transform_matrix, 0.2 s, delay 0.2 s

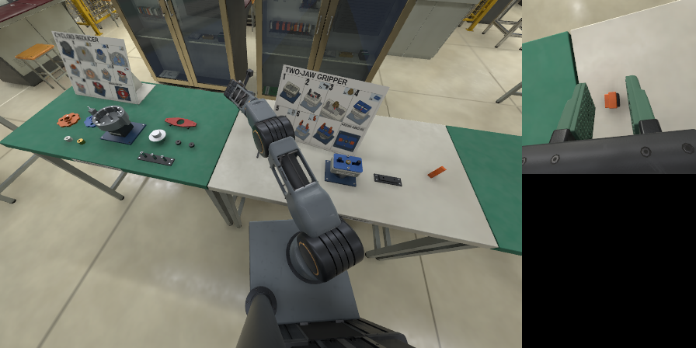R 779 188 99, 68 -24 -69, -34 -94 0, 36. Base. Camera 7 163 661, 51 -3 -86, -5 -100 0
matrix: 0.649 -0.336 0.683 0.779 -0.233 -0.942 -0.242 0.188 0.724 -0.003 -0.689 0.099; gripper: 0.036
base: 0.000 0.000 0.000

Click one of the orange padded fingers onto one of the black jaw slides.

matrix: 0.636 -0.385 0.669 0.785 -0.267 -0.923 -0.277 0.184 0.724 -0.002 -0.689 0.057; gripper: 0.025
